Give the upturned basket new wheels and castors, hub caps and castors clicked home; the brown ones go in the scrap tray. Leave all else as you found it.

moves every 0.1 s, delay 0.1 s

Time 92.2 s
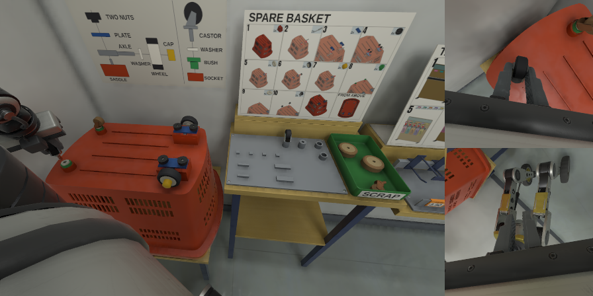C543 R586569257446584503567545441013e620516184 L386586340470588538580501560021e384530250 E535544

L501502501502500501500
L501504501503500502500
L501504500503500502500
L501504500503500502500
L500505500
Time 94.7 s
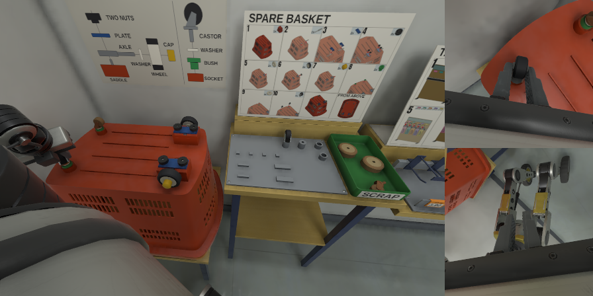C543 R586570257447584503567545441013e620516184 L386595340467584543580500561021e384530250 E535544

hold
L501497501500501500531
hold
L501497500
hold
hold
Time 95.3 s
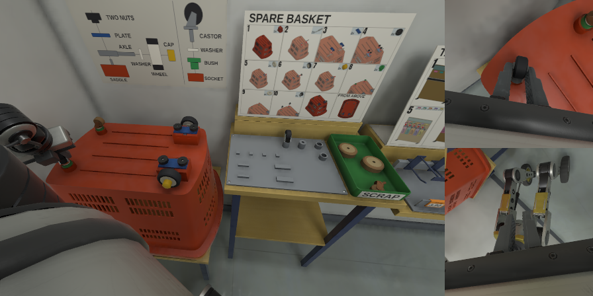C543 R586570257447584503567545441013e620516184 L386595340467584543580500560021e384530250 E535544

hold
L500500498
L502493495
L506485493
Re500501500 L510479496499503501500e501493496
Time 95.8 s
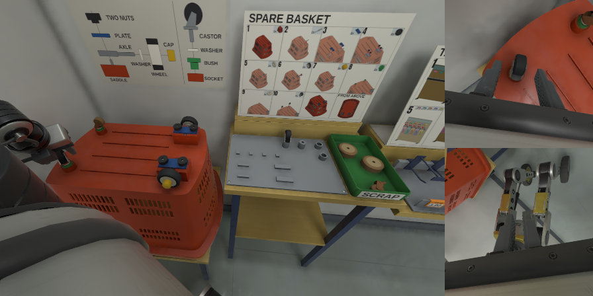C543 R586570257446584503567545441013e620516184 L388591339468584543580500560052e384528248 E535544

L511477503498507503500e500494502
L509486516496511504500
L507496528495515505500
L505502534496516506500
L505502533496516507500e498499533
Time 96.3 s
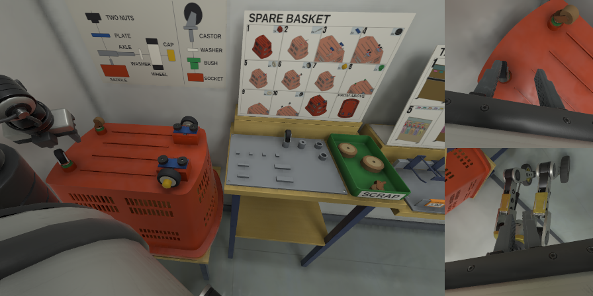C543 R586570257446584503567545441013e620516184 L392584347470585544590509543052e383524255 E535544

L505501532496516507500e500501533
L505501533496517506500e501500530
L505501533496517506500e503499531
L505501532496516507500e504500530
L505501531497515506500e505503529
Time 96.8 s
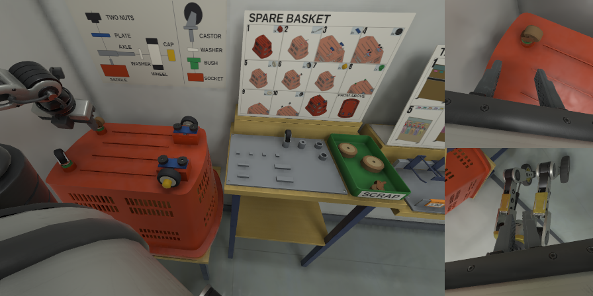C543 R586570257446584503567545441013e620516184 L394585365474585546596524512052e383524273 E535544

L505501529497514505500
L503501521498510504500
L502501512498506503500
L501500505
hold
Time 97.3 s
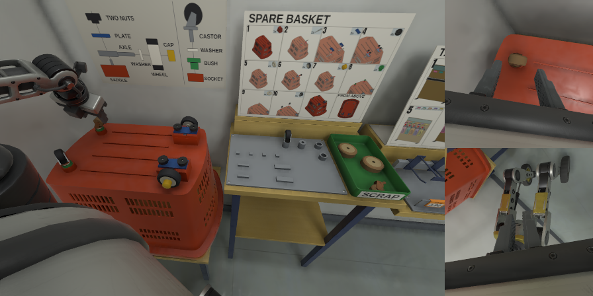C543 R586570257446584503567545441013e620516184 L396586377476586546595531492052e386525285 E535544

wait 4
L499500500
hold
hold
hold
L498506503
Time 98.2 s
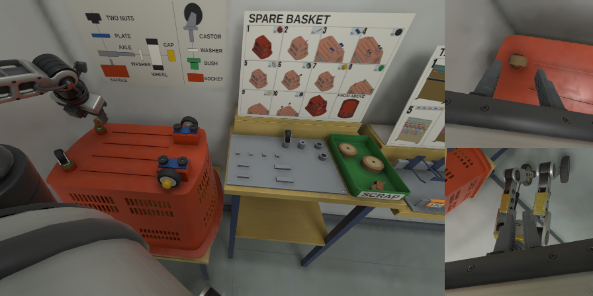C543 R586570257446584503567545441013e620516184 L396586377476585546595531492052e386525285 E535544

L496512507
L495516510
L495518510
L495516508
L496511506
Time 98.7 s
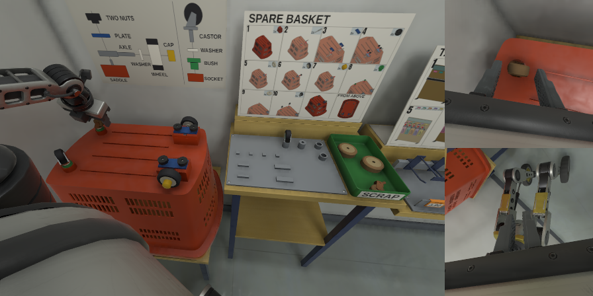C543 R586570257446584503567545441013e620516184 L394593381476586546595531492052e387526289 E535544

L498505503
L500501501
hold
L500500500
L500500500500499500460
L500500500500499500460
L500500500500500500460
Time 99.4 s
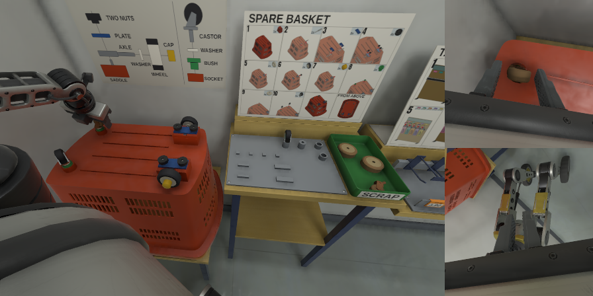C543 R586570257446584503567545441013e620516184 L393596382476585546595531492043e388526291 E535544

L500500500500500500490
L500499500500500500490
L500497500500500500490
L500495500
L500491500
L500486500
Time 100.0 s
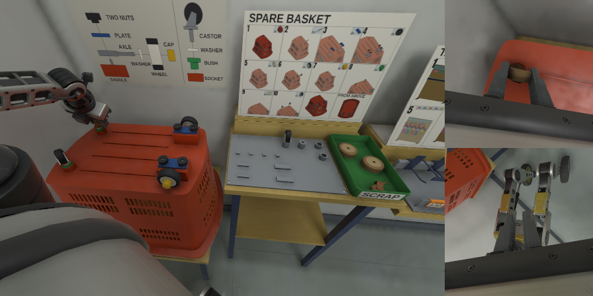C543 R586570257446584503567545441013e620516184 L393595382476585546595531493031e388526291 E535544

L500487500
L500486501e498503495
L501487500
L501490499
L500495500
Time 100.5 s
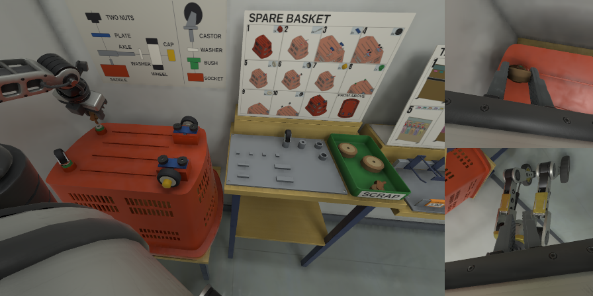C543 R586570257446584503567545441013e620516184 L393587383476585546595531493031e387526289 E535544

hold
hold
hold
L510495499500501499500
L522490497500501497500
L536484496500502496500
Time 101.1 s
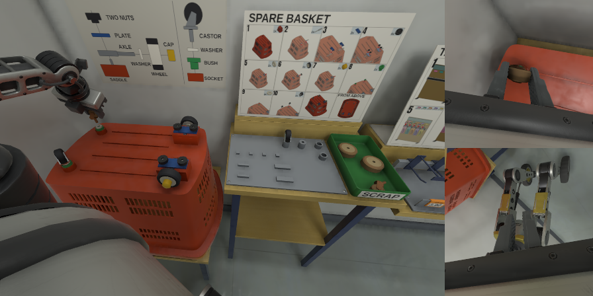C543 R586570257446584503567545441013e620516184 L396585382477586546595530492031e387526289 E535544

L547480495499502494500
L554482494499502493500
L556487492499503493500
L556493490499503493500e506505515
L556498489498503493500e508506517
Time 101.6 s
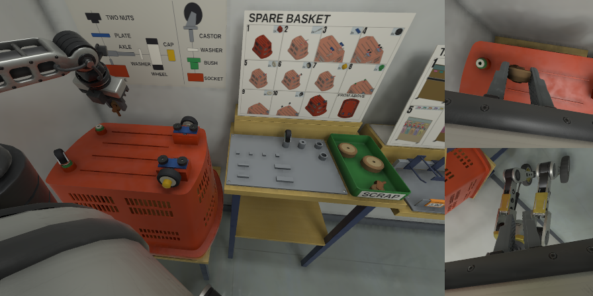C543 R586570257446584503567545441013e620516184 L420577379488588546597520488031e389526293 E535544

L557501489498503493500
L557503488499502493500
L556503488499502493500
L556503488499503494500
L556504488499503494500
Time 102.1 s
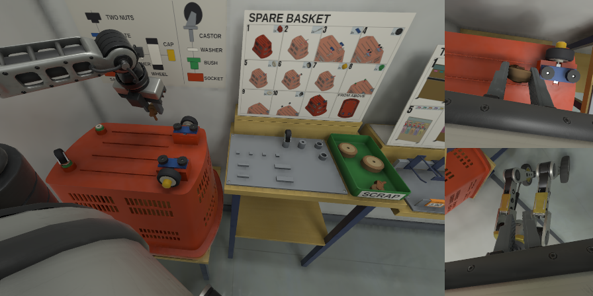C543 R586570257446584503567545441013e620516184 L454577372502590544598506483031e396528307 E535544

L556505488499503493500
L556505488499503493500
L557505488499503493500
L557505488499503493500e530504527
L556505488499503493500e532502525
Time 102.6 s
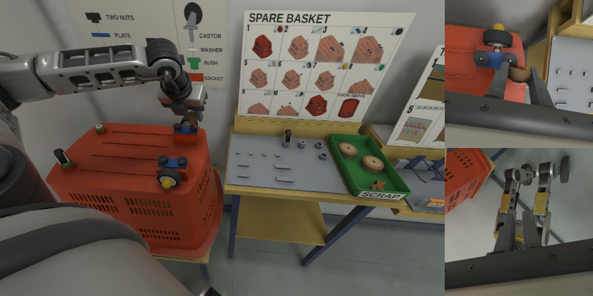C543 R586570257447584503567545441013e620516184 L483579367514590542597495478031e407531319 E535544

L555504488499502493500
L556505488499502493500
L556506488499503493500
L556506488499503493500
L556505487499503493500
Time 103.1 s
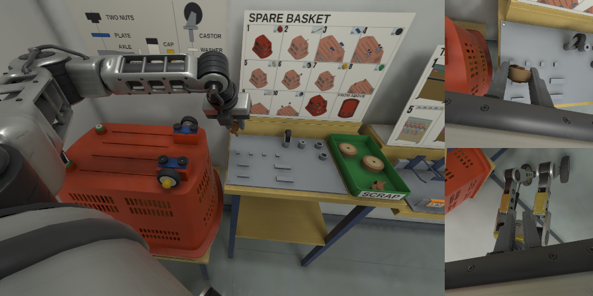C543 R586570257447584503567545441013e620516184 L514582360528588539595482474031e427534332 E535544

L556505487499503493500
L556505488500502493500
L556505488500502493500
L556505487499503493500
L555505488499503493500e543507499
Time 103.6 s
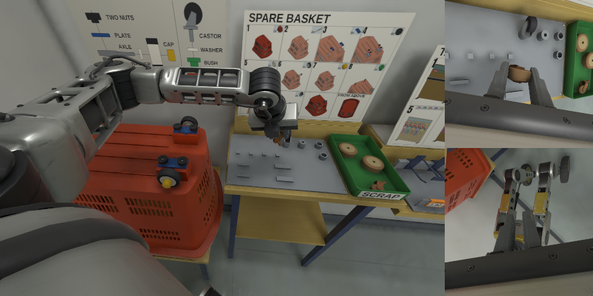C543 R586570257447584503567545441013e620516184 L545586354540584536590470470031e451540337 E535544

L555506488499503493500e543507496
L555507488499503493500e543508493
L555507488500503493500
L555507488500502493500
L555508488499502493500
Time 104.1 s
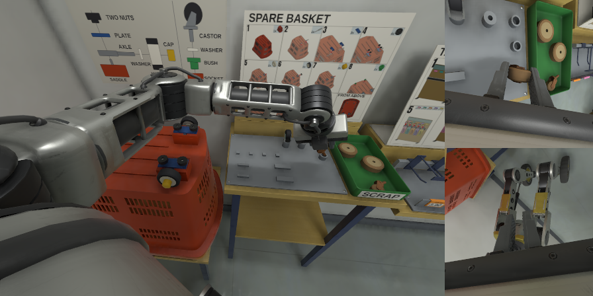C543 R586570257447584503567545441013e620516184 L576589347552579532584458466031e475544335 E535544

L554508489499503493500
L552508489500503493500
L548507490500502494500
L536505493500502495500
L522503496
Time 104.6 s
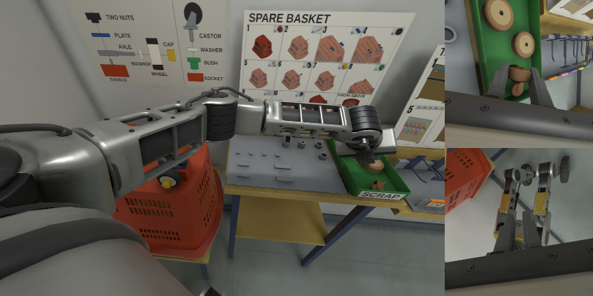C543 R586570257447584503567545441013e620516184 L605594340562573528577448463031e499548323 E535544

L509501500500500498500
L502500501
L500500501
hold
L500501500
L500506500
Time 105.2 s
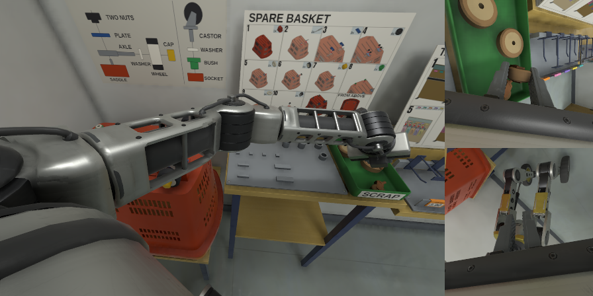C543 R586570257446584503567545441013e620516184 L611595339565571528575445463031e504549319 E535544

L500513500
L500520500
L500523500
L499520500
L500513500
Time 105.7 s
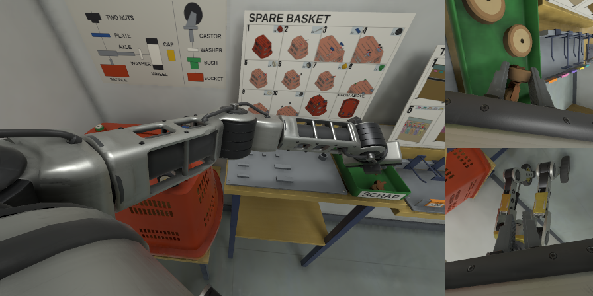C543 R586570257446584503567545441013e620516184 L611603339565571528575445463031e505552316 E535544

L500507500
hold
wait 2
L500499500
hold
L500499501
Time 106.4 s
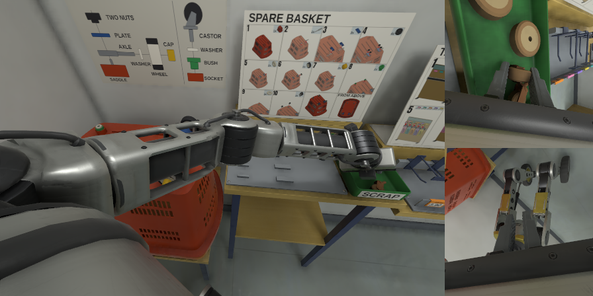C543 R586570257446584503567545441013e620516184 L611606339565571528575445463031e505554315 E535544

L501499501
hold
hold
hold
L499500500500500500513
hold
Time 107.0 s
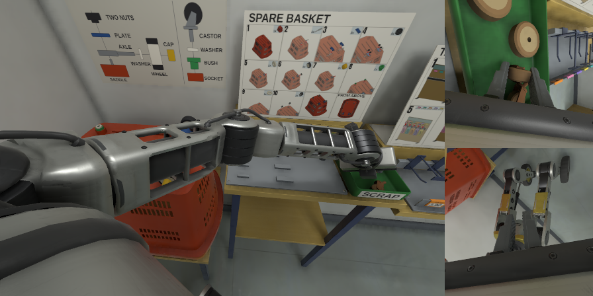C543 R586570257446584503567545441013e620516184 L612606339565571528575445463031e506554315 E535544

hold
hold
L500494500
L500484500
L496475503500499502500
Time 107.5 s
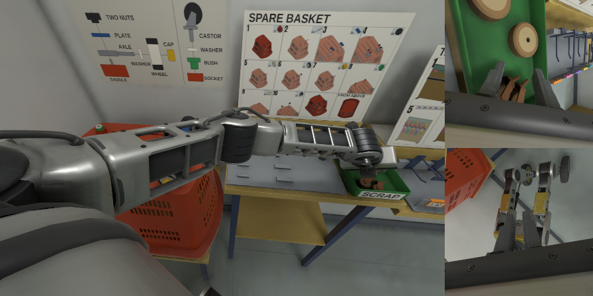C543 R586570257446584503567545441013e620516184 L611604340565571528575445463044e505553316 E535544

L487469507501498504500
L474474515501496508500
L459489524502493513500
L450501530503491516500
L447504531503490516500
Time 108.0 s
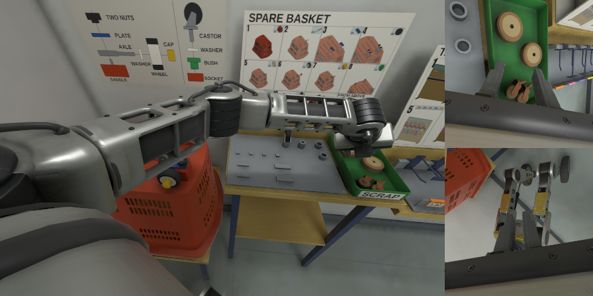C543 R586570257446584503567545441013e620516184 L597593348551579535585459468044e499545324 E535544

L446504531503490517500
L446503531503490517500e483494511
L447503530503490517500
L449503529503490516500
L458502524502492513500
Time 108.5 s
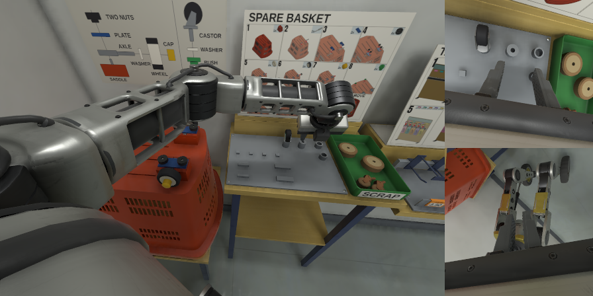C543 R586569257446584503567545441013e620516184 L568594364518587546598488484044e488541331 E535544

L471502516501495509500
L484501509501497506500
L493500504
hold
hold
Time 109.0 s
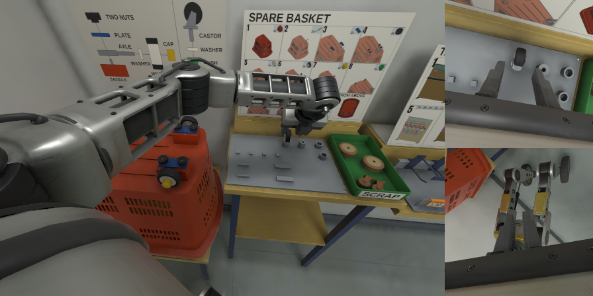C543 R586569257446584503567545441013e620516184 L557595370504587548600500490044e484539333 E535544

hold
hold
hold
L501501500
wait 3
L500506503
L500512506
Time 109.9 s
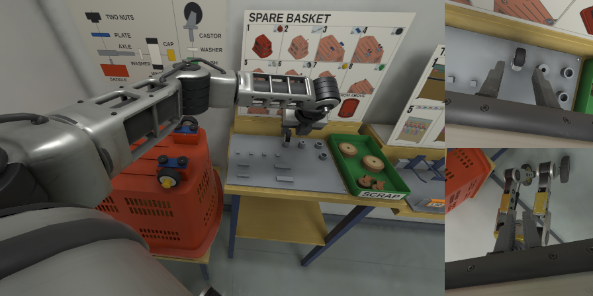C543 R586569257446584503567545441013e620516184 L558595370504587548600500490044e484539333 E535544

L500516508
L501517509
L501514507
L500510506
L500506503
